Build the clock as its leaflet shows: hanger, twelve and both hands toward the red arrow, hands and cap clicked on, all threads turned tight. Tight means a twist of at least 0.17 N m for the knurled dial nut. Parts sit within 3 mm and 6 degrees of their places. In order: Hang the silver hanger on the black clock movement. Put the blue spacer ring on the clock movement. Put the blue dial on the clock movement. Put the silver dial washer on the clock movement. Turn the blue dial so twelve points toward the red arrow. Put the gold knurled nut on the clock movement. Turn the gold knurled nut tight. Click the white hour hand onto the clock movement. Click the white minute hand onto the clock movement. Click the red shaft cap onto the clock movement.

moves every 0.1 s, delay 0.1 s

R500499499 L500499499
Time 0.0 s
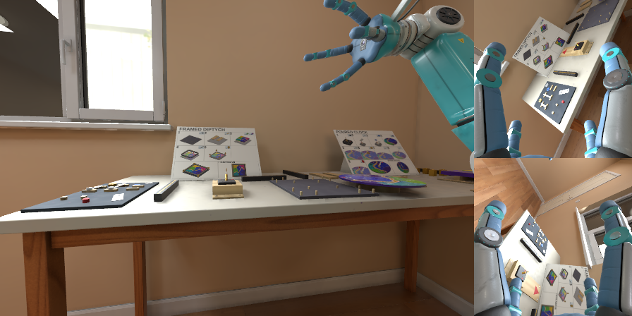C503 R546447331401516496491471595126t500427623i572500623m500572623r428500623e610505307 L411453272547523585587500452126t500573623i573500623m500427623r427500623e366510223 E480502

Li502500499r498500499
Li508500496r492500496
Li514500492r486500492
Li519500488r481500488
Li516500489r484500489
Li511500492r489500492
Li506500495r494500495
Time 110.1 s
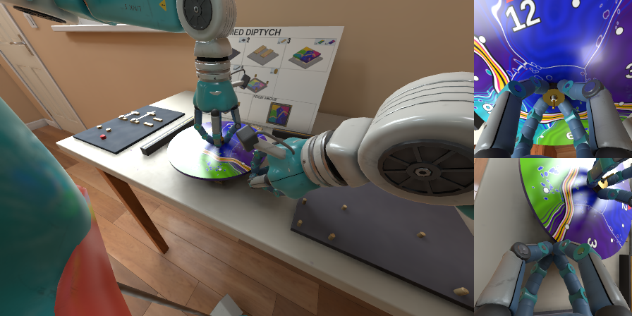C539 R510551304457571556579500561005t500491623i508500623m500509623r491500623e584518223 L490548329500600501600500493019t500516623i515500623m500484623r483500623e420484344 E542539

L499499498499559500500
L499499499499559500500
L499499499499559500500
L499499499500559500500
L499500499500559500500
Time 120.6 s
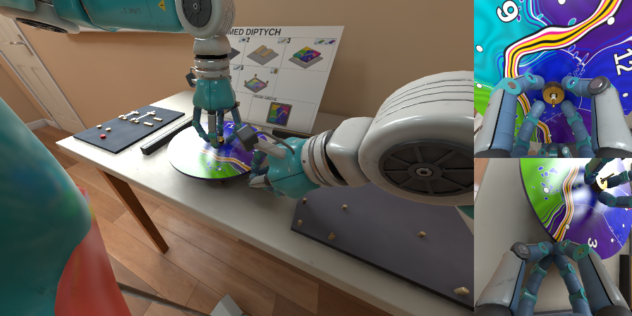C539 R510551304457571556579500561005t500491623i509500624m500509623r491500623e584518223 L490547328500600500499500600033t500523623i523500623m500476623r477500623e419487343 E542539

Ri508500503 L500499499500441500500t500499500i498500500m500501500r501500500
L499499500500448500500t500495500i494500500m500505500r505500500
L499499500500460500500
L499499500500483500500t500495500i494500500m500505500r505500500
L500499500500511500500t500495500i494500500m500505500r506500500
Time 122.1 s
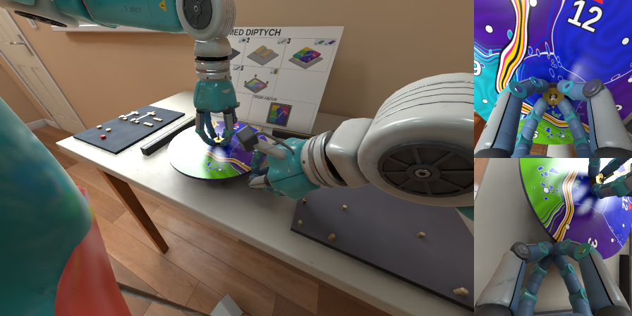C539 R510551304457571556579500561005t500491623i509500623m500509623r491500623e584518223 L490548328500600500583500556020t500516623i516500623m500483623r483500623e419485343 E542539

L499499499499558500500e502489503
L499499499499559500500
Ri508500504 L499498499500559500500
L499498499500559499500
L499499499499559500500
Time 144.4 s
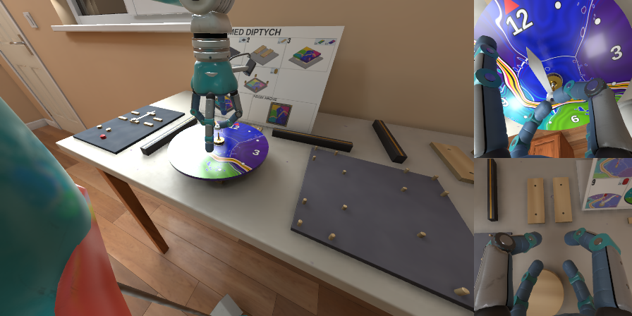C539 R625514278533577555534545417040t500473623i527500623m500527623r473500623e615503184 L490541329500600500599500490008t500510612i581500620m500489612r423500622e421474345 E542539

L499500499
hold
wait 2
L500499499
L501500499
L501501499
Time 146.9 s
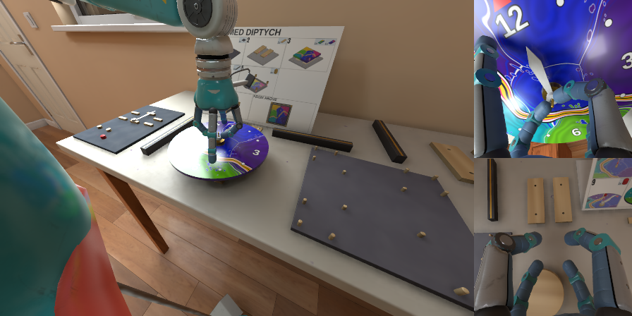C539 R625514278533577555534545417040t500473623i527500623m500527623r473500623e615503184 L490547328500600500600500490008t500510612i581500620m500489611r423500622e422477345 E542539

L500500500t500484485m500524478
L500501500i499500500r500500499
L500503500i498500501m500525477r501500500
L500506500t500484485i496500502r502500501
L499508500m500525478
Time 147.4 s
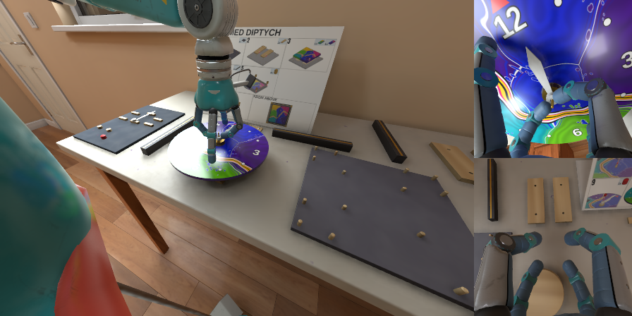C539 R625514278533577555534545417040t500473623i527500623m500527623r473500623e615503184 L490547329500600500599500489008t500509611i580500620m500488611r423500621e422478345 E542539

L499509500
L499509500
Lt500484486i498500501
hold
L499508500
hold
L499505500
L499503500
L499500500
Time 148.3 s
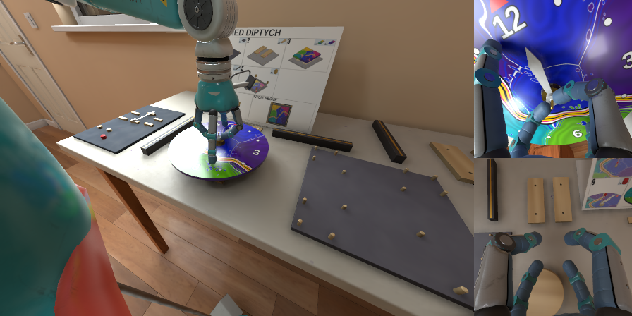C539 R625514278533577555534545417040t500473623i527500623m500527623r473500623e615503184 L490548329500600500599500489008t500509611i576500622m500488611r425500622e422478345 E542539

L499498500
L500497500
L500496500
hold
hold
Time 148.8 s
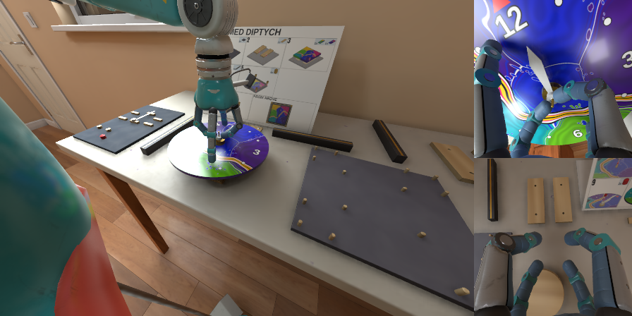C539 R625514278533577555534545417040t500473623i527500623m500527623r473500623e615503184 L490547328500600500599500489007t500510612i576500622m500489612r425500622e422477345 E542539

Lt500483483i499500500m500524476
hold
Lt500486488m500520483
Lt500495496i501500500m500508495
L499499499t500501500m500499500
Lt500502500m500498500
Lt500504500m500496500
L500495500t500507500i504500498m500493500r495500498
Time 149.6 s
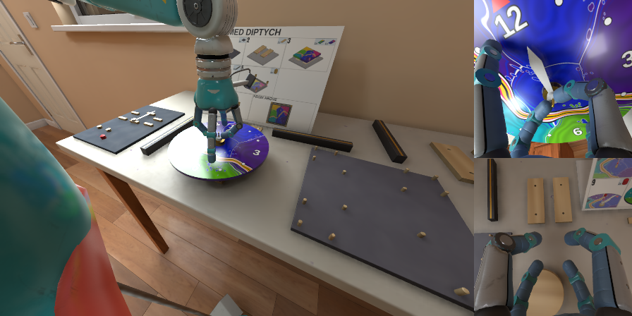C539 R625514278533577555534545417040t500473623i527500623m500527623r473500623e615503184 L490547328500600500599500489008t500511612i577500622m500489612r425500622e421477345 E542539

L499490500t500507499i511500494m500493499r488500494
L493485503i511500493r486500492
L485481508i510500494m500498500r487500491
L474482515i505500496r491500493
L464486522500499500500i510500492r493500495
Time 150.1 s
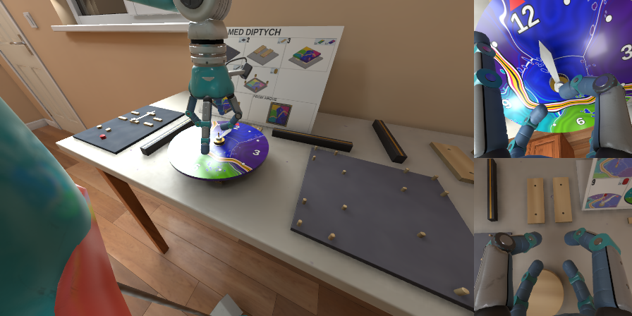C539 R625514278533577555534545417040t500473623i527500623m500527623r473500623e615503184 L487541330500600500599500489024t500518611i586500616m500482611r412500615e418473344 E542539

L458491526500498500500r495500496
L455494527500498500500
L454496528500498500500i503500497
L455498528500498500500t500499500i502500498r499500499
L455500528500498500500i501500499
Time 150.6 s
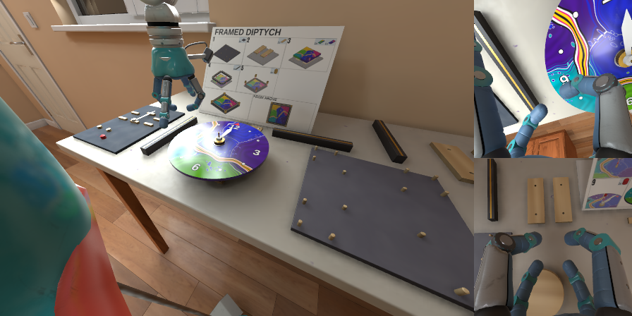C539 R625514278532577555534545417040t500473623i527500623m500527623r473500623e615503184 L465537345500600500600500492024t500519611i595500609m500482612r404500609e398459334 E542539

L454501528500498500500
L454502528501498500500r499500499
L454504528501498500500
L455507527500498500500
L456510527
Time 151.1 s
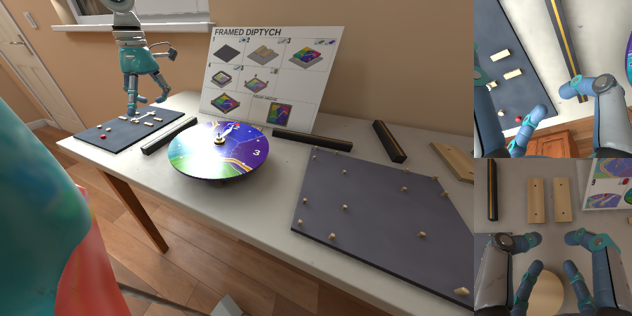C539 R625514278533577555534545417040t500473623i527500623m500527623r473500623e615503184 L440539361500600500600500496023t500518611i596500608m500482612r405500610e389449324 E542539

L457513526500499500500
L459517524500498500500
L466521520
L474522516
L485517509
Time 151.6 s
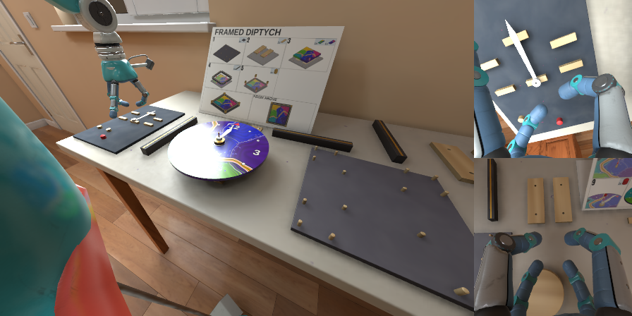C539 R625514278533577555534545417040t500473623i527500623m500527623r473500623e615503184 L418547374500600500600500499023t500518611i596500608m500482612r405500610e388451324 E542539

L493510503501499500500
L498504500
hold
L500499500
hold
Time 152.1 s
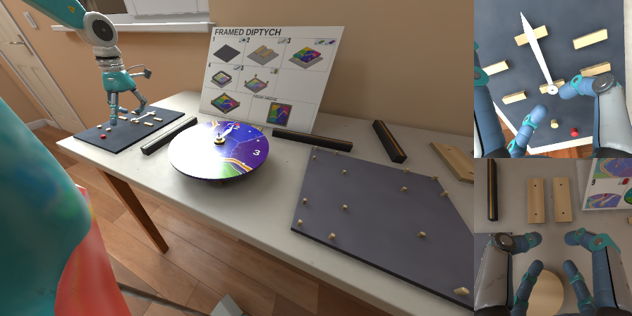C539 R625514278533577555534545417040t500473623i527500623m500527623r473500623e615503184 L414553377500600500600500500023t500518611i596500608m500482612r405500610e389455326 E542539

hold
L499502499
L499506499
L499509499
L499511498
L499510498
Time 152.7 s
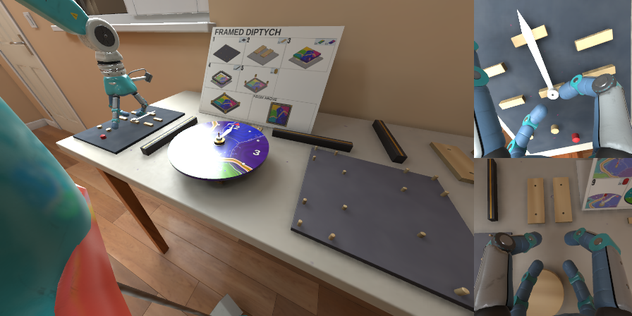C539 R625514278533577555534545417040t500473623i527500623m500527623r473500623e615503184 L414557377500600500600500500023t500518611i596500608m500482612r405500610e389456326 E542539

L499506499
L499502500
hold
hold
L500499499t500496500m500505500
Lt500495500
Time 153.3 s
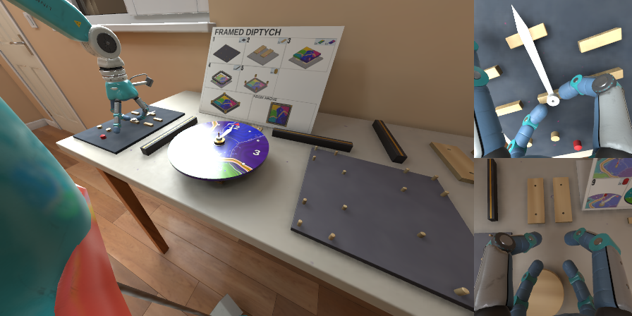C539 R625514278533577555534545417040t500473623i527500623m500527623r473500623e615503184 L413559377500600500600500500023t500518611i596500608m500482612r405500610e389458327 E542539

Lm500506499
Lt500496500m500506499
Lt500496500m500506500
Lt500496500m500505500
Lt500499499m500501499
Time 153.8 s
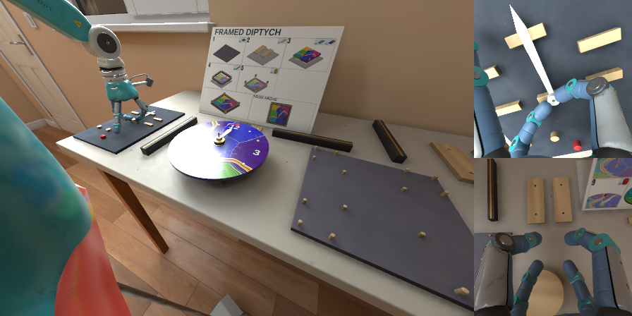C539 R625514278533577555534545417040t500473623i527500623m500527623r473500623e615503184 L413559377500600500600500500009t500512611i596500608m500489612r405500610e389458327 E542539

Lt500497497i497500502m500505495r501500500
Li496500504r502500502
Lt500496498i495500504m500506496r502500502
Li495500504m500507497r502500501
Lt500495498i495500504m500508496r502500502
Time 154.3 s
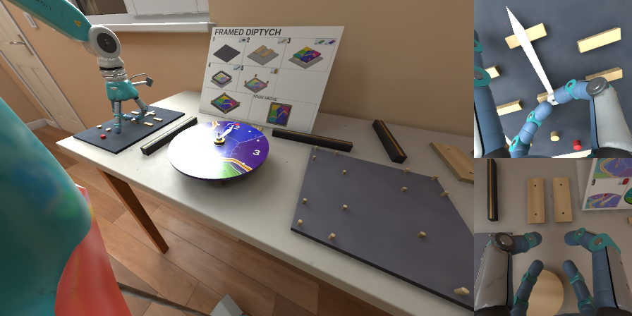C539 R625514278533577555534545417040t500473623i527500623m500527623r473500623e615503184 L413559377500600500600500500008t500511611i592500612m500489611r408500612e389458327 E542539

Lt500495497i495500504m500509495r503500502
Lt500494496i494500504m500509494r505500504
Lm500510493r505500504
Lt500493495i496500503m500511492r505500504
L499498500i495500503r502500501
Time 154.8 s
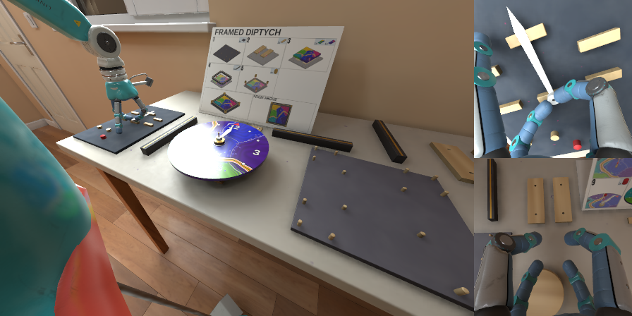C539 R625514278533577555534545417040t500473623i527500623m500527623r473500623e615503184 L413559377500600500600500500008t500511611i585500617m500490611r414500617e389458327 E542539

L500495500
L501490499i498500501r501500500
L503484498i498500501r503500502
L509477494i498500501r505500503
L516470490
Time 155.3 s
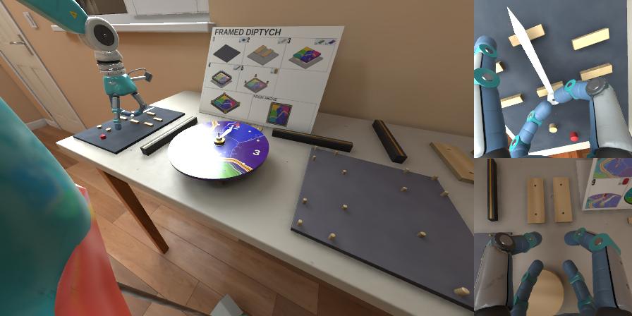C539 R625514278533577555534545417040t500473623i527500623m500527623r473500623e615503184 L414554376500600500600500500008t500511611i581500620m500490611r416500618e389456326 E542539

L525469484
L532470479
L537475476i498500501r502500501
L539480475
L541484475
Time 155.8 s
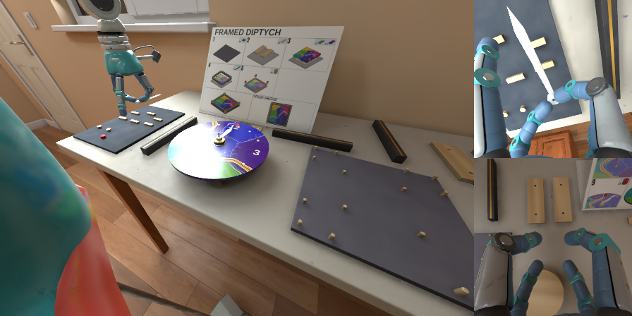C539 R625514278533577555534545417040t500473623i527500623m500527623r473500623e615503184 L431540366500600501600500500008t500511611i579500621m500490611r420500620e388447322 E542539

L542487474
L543491473
L543493473499500500500e512513516
L543495473
L544496473
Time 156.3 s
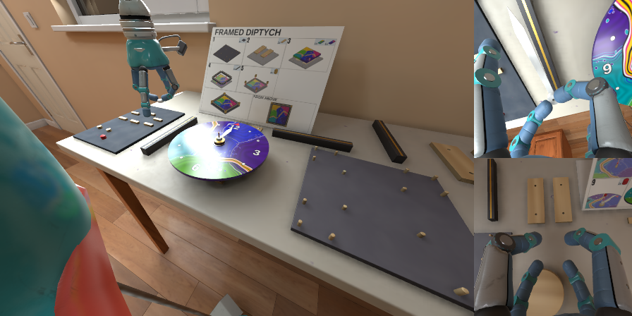C539 R625514278533577555534545417040t500473623i527500623m500527623r473500623e615503184 L454534351500600500600500500008t500511611i578500621m500490611r421500621e391451327 E542539

L543498472
L543500472
L543502473
L542504473
L537507476e538522518
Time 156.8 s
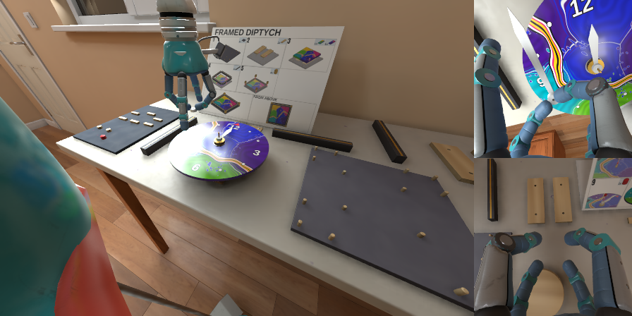C539 R625514278533577555534545417040t500473623i527500623m500527623r473500623e615503184 L478535336500600500600500500008t500511611i578500621m500490611r421500621e405464339 E542539

L531509480
L520507487
L509505493
L502503497
hold
